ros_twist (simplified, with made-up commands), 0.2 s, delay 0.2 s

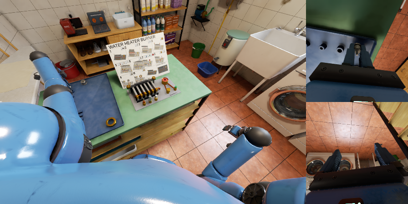R 389 -409 849, 37 -23 -90, 53 85 1, 94. L 470 755 905, 0 0 -100, 77 64 0, 18. Base. Camera 100 16 1460, 55 13 -82, 23 -97 0

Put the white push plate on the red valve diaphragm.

right_twist: {linear: {x: 0.000, y: 0.000, z: 0.000}, angular: {x: 0.00, y: 0.00, z: 0.00}}
right_gripper: {position: 0.094}
left_twist: {linear: {x: 0.000, y: -0.001, z: -0.011}, angular: {x: 0.00, y: 0.00, z: 0.00}}
left_gripper: {position: 0.000}
cmd_vel: {linear: {x: 0.000, y: 0.000}, angular: {z: 0.00}}
